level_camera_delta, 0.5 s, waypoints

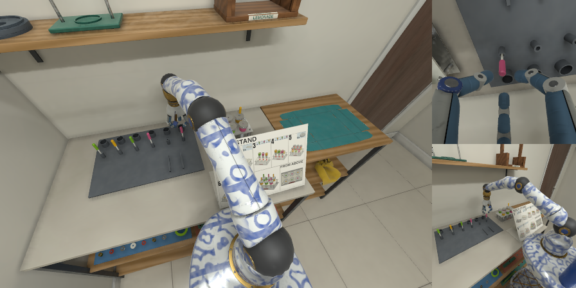R -187 617 652, -4 99 16, -91 -11 41, 37, tips 0 -26 146, 23 13 147, -23 13 147. Base. Head -14 50. Camera 763, 0 77 64, 100 0 0

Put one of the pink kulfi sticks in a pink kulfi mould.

R502535501500500500486t500507500i493496499m507496499 B500500500
